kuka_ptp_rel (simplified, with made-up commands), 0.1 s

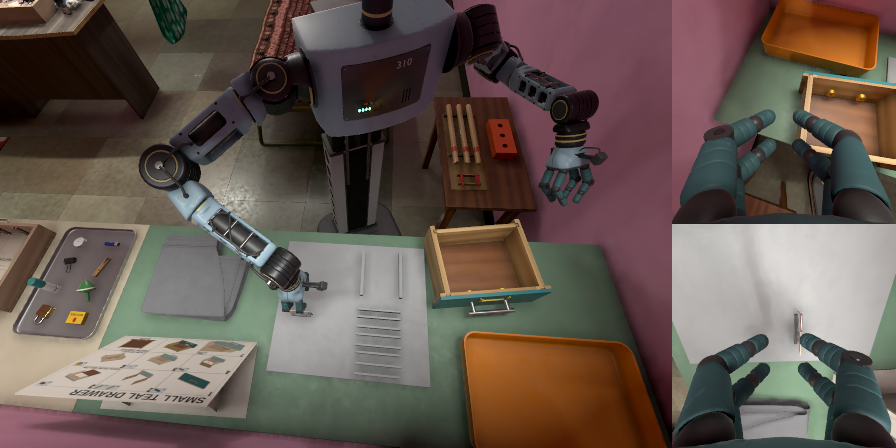R joints 57 73 -87 109 70 -66 63, 394 -335 122, 1 0 -100, 92 -40 1, 32, tips 18 -24 131, 19 24 131, -19 24 131, -19 -24 131. L joints -36 40 36 133 52 -67 92, 409 399 261, 64 -6 -76, -9 -100 0, 17, tips 19 17 131, 19 -17 131, -19 -17 131, -19 17 131. Torso joints 821. Base. Camera 652 -253 947, -47 9 -88, 30 95 -6

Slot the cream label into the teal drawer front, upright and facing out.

R: PTP_REL {A1 -0.54, A2 -1.44, A3 -0.13, A4 -2.73, A5 0.09, A6 0.95, A7 -1.15}
L: PTP_REL {A1 0.04, A2 0.03, A3 -0.05, A4 -0.03, A5 -0.02, A6 0.00, A7 0.03}
L: GRIP(17.0)
